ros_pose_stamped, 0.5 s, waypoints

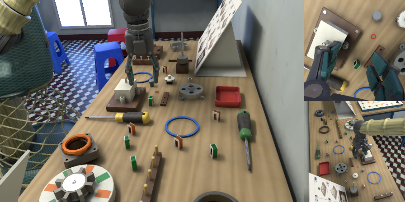R 624 -614 86, 0 0 -100, 99 -12 0, 64. Camera 562 -1341 423, 10 86 -51, 98 -16 -8
pose: {position: {x: 0.6239, y: -0.6136, z: 0.0855}, orientation: {x: -0.748, y: -0.663, z: 0.001, w: 0.002}}
gripper: {position: 0.0643}

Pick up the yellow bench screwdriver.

pose: {position: {x: 0.6002, y: -0.6745, z: 0.0852}, orientation: {x: -0.964, y: -0.266, z: 0.002, w: 0.002}}
